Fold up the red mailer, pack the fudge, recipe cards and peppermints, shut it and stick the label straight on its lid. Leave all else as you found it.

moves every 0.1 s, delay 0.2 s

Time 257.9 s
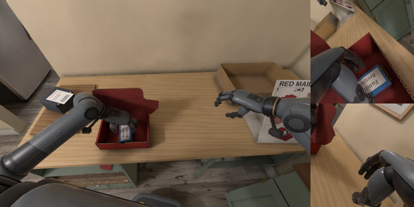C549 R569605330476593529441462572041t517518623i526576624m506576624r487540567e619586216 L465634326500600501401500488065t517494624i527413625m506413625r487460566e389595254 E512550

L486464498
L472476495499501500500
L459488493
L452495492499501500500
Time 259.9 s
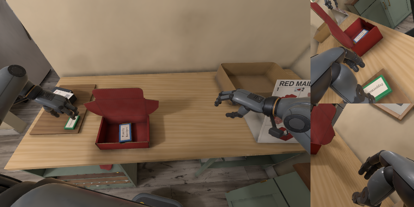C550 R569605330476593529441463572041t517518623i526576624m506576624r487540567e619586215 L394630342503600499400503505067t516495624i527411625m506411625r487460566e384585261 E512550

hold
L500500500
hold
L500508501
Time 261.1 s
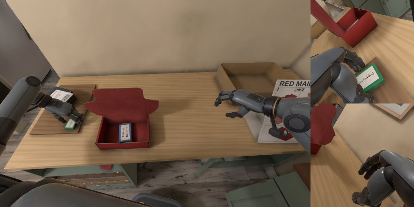C549 R569605330476593529441462572041t517518623i526576624m506576624r487540567e619586216 L394645343501600500400501505067t517495624i527411625m506411624r487460566e387590263 E512550

Lt500494500i499506500m500505500
Lt500489500i499511500m500511500
Lt500488500i499512500m500512500
Lt500488500i499510500m500511500
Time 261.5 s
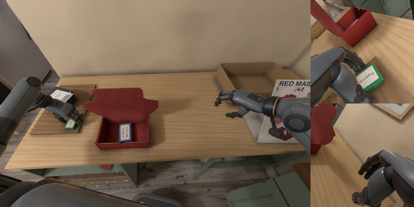C549 R569605330476593529441462572041t517518623i526576624m506576624r487540567e619586216 L394645343501600500400501505058t516492624i527417625m506417624r487460566e386590263 E512550

Li500505500m500505500
Lt501497500i500505500m500503500
Lt501495500i500503500
Lt502482498i499509499m500508498r500499498
Lt503470494i499514498m500514496r500500497
Lt503468492i499515497m500515495
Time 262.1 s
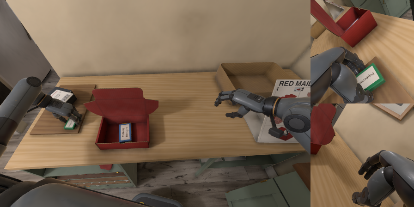C549 R569605330476593529441462572041t517518623i526576624m506576624r487540567e619586216 L394645343501600500400501505046t516486624i526423625m506424624r487459565e386590263 E512550

Li499516497m500516495r500500497
Lt502473494i499515497m500515496r500500497
Lt502476495i499513498m500514496
Lt501479496i499511498m500512497r500500497
Lt501482497i499510499m500510498
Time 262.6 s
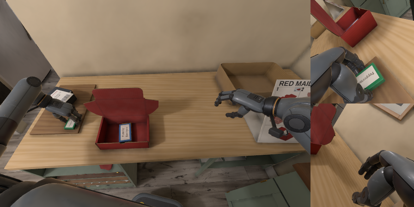C549 R569605330476593529441462572041t517518623i526576624m506576624r487540567e619586216 L394645343501600500400501505044t517485624i526424625m506425624r487460561e386590263 E512550

Lt501485498i499508499m500509498r500499497
Lt501486498
Lt501486498i500507499r500499498
Lr500499499
L499498499t501485498r500499499
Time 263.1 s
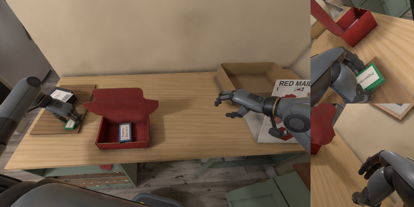C549 R569605330476593529441462572041t517518623i526576624m506576624r487540567e619586216 L394645343501600500400501505045t516486623i526424625m506425625r487459557e386590263 E512550

L499489500t501484498i500508499r500499499
L500474501t501483498m500510498
L501462500
L501457498
L501454499e489478498
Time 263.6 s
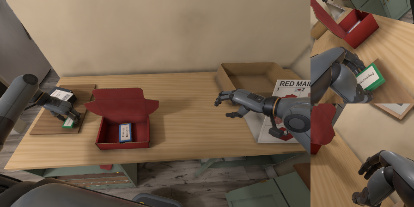C549 R569604330476593529441463572041t517518623i526576624m506576624r487540567e619586216 L394635343501600500400501505045t516486623i526424625m506425625r486457556e385587261 E512550

L504459496500499499500e487474493
L508468488500498500500
L515479478500497500500
L523490469499496500500t501484498i500507499m500508498
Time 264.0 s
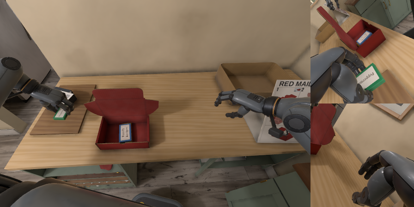C550 R569605330476593528441463572041t517518623i526576624m506576624r487540567e619586216 L396617340501600500400501503045t516486624i526424625m506425625r486457556e380579258 E512550

L529499464499496500500
L533503465500496500500
L537503471500496500500
L541502479500496500500
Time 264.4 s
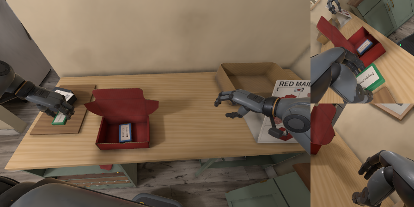C549 R569605330476593528441462572041t517518623i526576624m506576624r487540567e619586216 L406615327500600500400500498045t516486624i526424625m506425625r486457556e381582242 E512550

L545501489500497500500
L549501497499498499500e500501503
L551500502499498499500e498500512
L552500504e497500518
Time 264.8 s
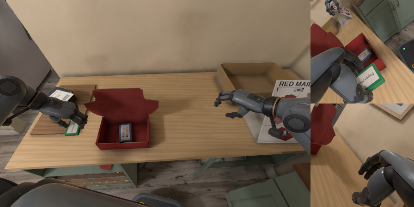C549 R569605330476593529441462572041t517518623i526576624m506576624r487540567e619586216 L428616319499600500400499492045t516486624i526424625m506425625r486457556e382584237 E512550

L553499505501499499500
L552499505501499499500
L549501506501499499500
L544504507501498499500e505505530
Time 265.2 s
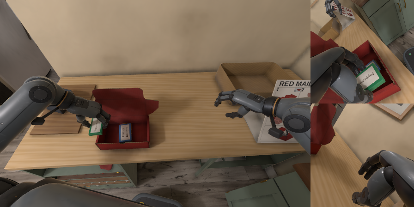C549 R569605330476593529441462572041t517518623i526576624m506576624r487540567e619586216 L448616320499600500400499490045t516486624i526424625m506425625r486457556e381584247 E512550

L532511509e509512523
L516521512e509512514
L505521511
L500511506
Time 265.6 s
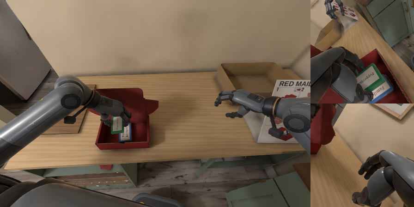C549 R569605330476593529441463572041t517518623i526576624m506576624r487540567e619586216 L465619323499600500401499488045t516486624i526424625m506425625r486457556e384587258 E512550

L499503501500500500500
hold
hold
L499516501
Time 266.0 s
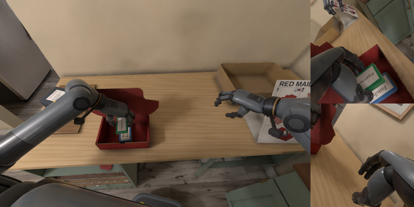C549 R569605330476593529441462572041t517518623i526576624m506576624r487540567e619586216 L465624326500600500401500488045t516486624i526424625m506425625r486457556e385588258 E512550

L499532501
L499535500
L500529500
L500522499
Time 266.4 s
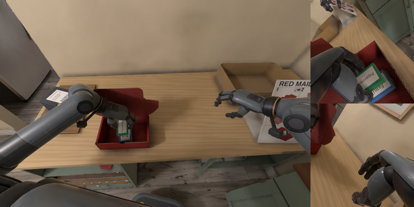C549 R569605330476593529441462572041t517518623i526576624m506576624r487540567e619586216 L465633326500600500401500488045t516486624i526424625m506425625r486457556e386591257 E512550

L500515499t500488499i500505500m500507498
L500507500t500496500i500502500m500502500
L499503500t500501500i500499500m500499501
Li500498500m500498501
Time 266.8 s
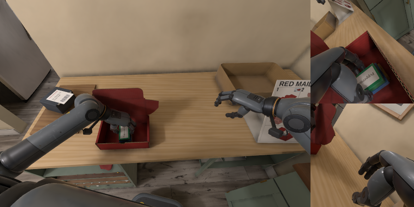C549 R569605330476593529441462572041t517518623i526576624m506576624r487540567e619586216 L465641326500600500401500488045t516487624i526425625m506426624r486457556e387592256 E512550

Lt500501500i500497500m500497501
Lt500501500i500497500m500496501
L499503500t500504500i501494500m500490501r500501502
Lt501504500m500488501r500501505
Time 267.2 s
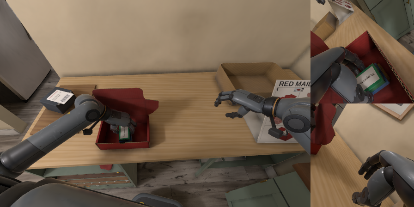C549 R569605330476593529441462572041t517518623i526576624m506576624r487540567e619586216 L465641326500600500401500488050t516490624i526421625m506425624r486457556e387592256 E512550

Lt501502500m500487501r500501505
Lt501499500m500488501r500501505
Lt500498500m500499500r500501505
Lt500498500m500503500r500501505
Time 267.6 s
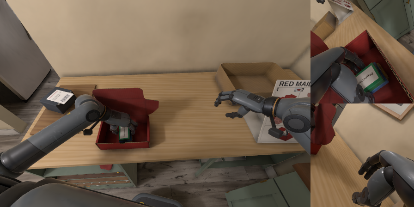C549 R569605330476593529441462572041t517518623i526576624m506576624r487540567e619586216 L465642326500600500401500488061t517492624i527417625m506412625r487459562e387592255 E512550

Lm500504500
Lt500499500
hold
Lm500501500
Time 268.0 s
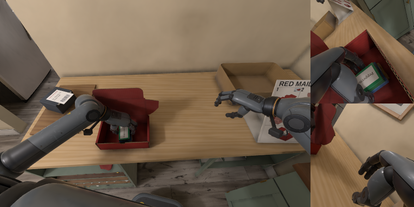C549 R569605330476593529441462572041t517518623i526576624m506576624r487540567e619586216 L465642326500600500401500488057t517490624i527417625m506416625r487460566e387592255 E512550

hold
L500498500
L500488500
L500475500
L500463500
L499458498t500497500i500503500m500503500
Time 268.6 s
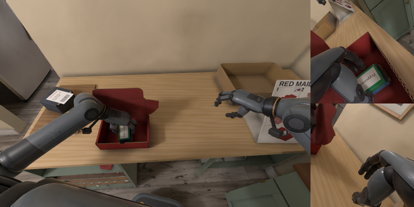C549 R569605330476593529441462572041t517518623i526576624m506576624r487540567e619586216 L465636326500600500401500488057t517490624i527417625m506416625r487460566e386591256 E512550

L494465488500503500500t500495500i500505500m500505500
L489477479500506500500e494493484
L491488483t500496500i500502500m500502499
Lt500489499i500505500m500505499r500500498
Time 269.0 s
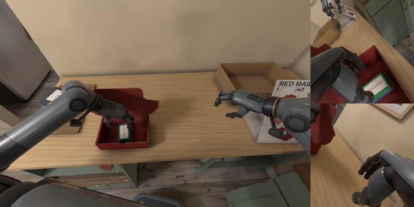C549 R569605330476593529441462572041t517518623i526576624m506576624r487540567e619586216 L462620320500600501400500493048t517486624i526421625m506421625r487460566e383586254 E512550

Lt500499500i500501500m500501500r500500501
Li500499500r500500501
Lr500500501
L500500499m500499500
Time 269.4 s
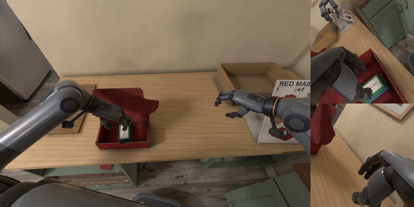C550 R569605330476593529441462572041t517518623i526576624m506576624r487540567e619586216 L461620319500600500400500494044t517483624i526422625m506422625r487460567e383586252 E512550

hold
L500500499
hold
hold
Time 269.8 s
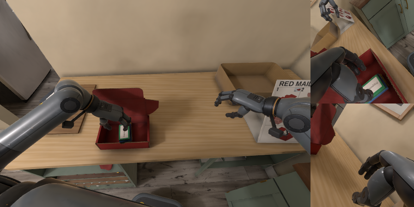C549 R569605330476593529441462572041t517518623i526576624m506576624r487540567e619586216 L461620319500600500400500494046t517484624i526421625m506422625r487460567e383586252 E512550

hold
B499500498
B497500491
B495500480
B492500469
